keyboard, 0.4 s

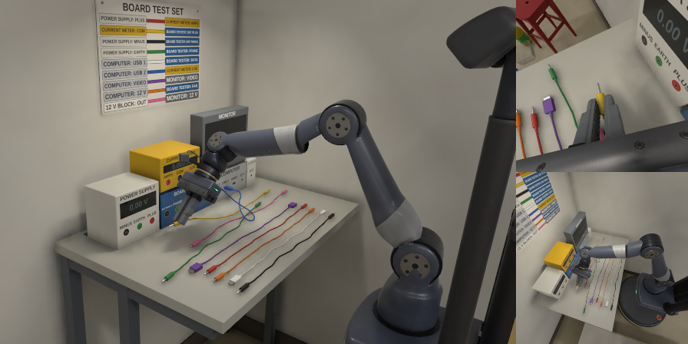R -173 488 1039, -43 76 -49, -75 0 66, 9. Base. Camera 569, 2 32 95, 100 -6 0

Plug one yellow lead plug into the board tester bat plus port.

> d9 r56 w16 e16 x9
